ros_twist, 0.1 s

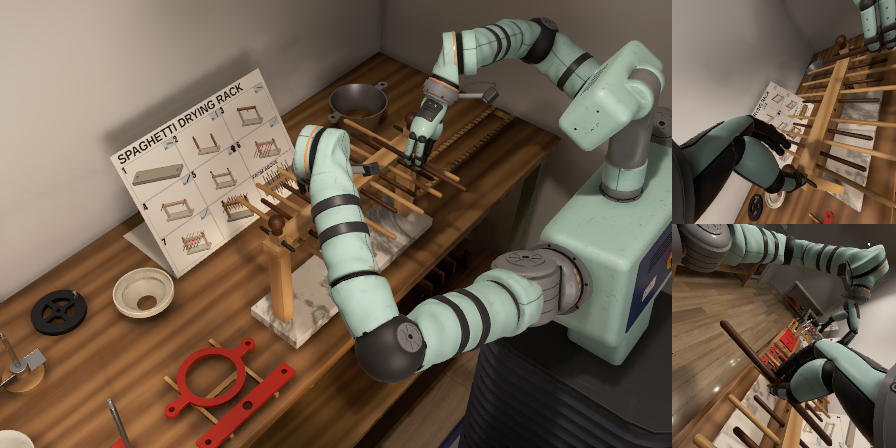R 374 109 357, -1 10 -100, -2 100 10, 5, tips 12 33 105, 18 52 107, 3 51 107. L 440 332 386, 0 0 -100, -87 50 0, 35, tips 12 -16 105, 18 -63 105, 4 -63 105. Base. Camera -174 992 1250, 45 -53 -72, -76 -65 1

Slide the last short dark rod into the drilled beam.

right_twist: {linear: {x: -0.070, y: 0.118, z: -0.132}, angular: {x: 0.00, y: 0.00, z: 0.00}}
right_gripper: {position: 0.000}
right_thumb: {thumb_x: 0.000, thumb_y: 0.000, thumb_z: 0.000}
right_index: {index_x: 0.000, index_y: 0.000, index_z: 0.000}
right_middle: {middle_x: 0.000, middle_y: 0.000, middle_z: 0.000}
left_twist: {linear: {x: 0.000, y: 0.000, z: 0.000}, angular: {x: 0.00, y: 0.00, z: 0.00}}
left_gripper: {position: 0.034}
left_thumb: {thumb_x: 0.000, thumb_y: 0.000, thumb_z: 0.000}
left_index: {index_x: 0.000, index_y: 0.000, index_z: 0.000}
left_middle: {middle_x: 0.000, middle_y: 0.000, middle_z: 0.000}
cmd_vel: {linear: {x: 0.000, y: 0.000}, angular: {z: 0.00}}
